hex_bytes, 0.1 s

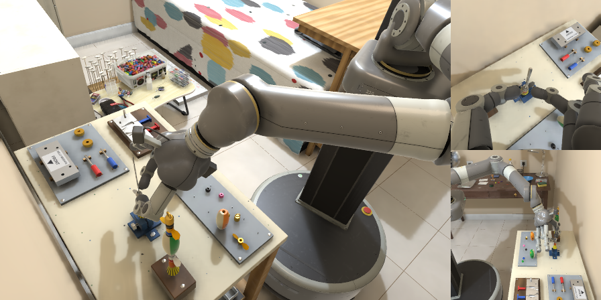R -121 510 370, -61 79 -4, -7 -1 100, 19, tips 0 -22 158, 30 113 166, 0 20 161, -30 113 166. Base. Camera 623, 6 71 70, 100 -9 0

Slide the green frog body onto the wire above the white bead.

8038027C9800800800DB58007C47FF8008167EF8008297FA80081B7E9800800800
